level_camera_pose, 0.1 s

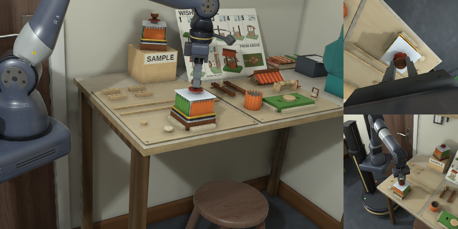R 101 374 1143, 0 100 0, -5 0 -100, 28. Base. Camera 507, 3 39 92, 100 -7 0
R525593536500600500495500400028 B500500500

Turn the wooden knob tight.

R525593536500600500492500400019
